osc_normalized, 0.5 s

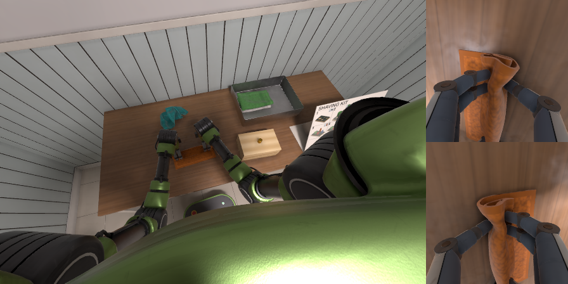R 462 -91 23, -28 0 -96, -96 -1 28, 17, tips 0 -16 143, 12 18 145, -12 18 145. L 459 77 23, -28 -1 -96, 96 1 -28, 18, tips 0 17 143, 12 -18 145, -12 -18 145. Base. Camera 92 -19 875, 41 -13 -90, -31 -95 0

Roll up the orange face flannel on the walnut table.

[-0.002, -0.001, -0.002, -0.008, -0.008, 0.001, 0.72, 0.000, -0.012, 0.013, 0.000, 0.006, 0.007, 0.000, 0.008, 0.007, -0.003, 0.005, -0.004, 0.000, 0.000, 0.000, 0.70, 0.000, 0.015, 0.008, 0.000, -0.002, 0.008, 0.000, -0.002, 0.008, 0.000, 0.000, 0.000]
